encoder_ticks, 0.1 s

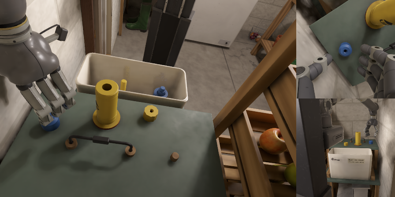R joints 0 66 -24 53 4 78 -118, 781 -126 1004, -1 3 -100, 27 96 3, 64, tips 0 -44 176, 30 42 178, 0 43 178, -30 42 178. Torso joints 907. Camera 980 145 1392, -64 -9 -76, -34 92 17
2047,2804,1770,2648,2098,2933,702,64,0,-44,176,30,42,178,0,43,178,-30,42,178,907

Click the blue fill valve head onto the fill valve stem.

2044,2834,1769,2642,2116,2892,752,63,0,-43,176,30,42,178,0,43,178,-30,42,178,907
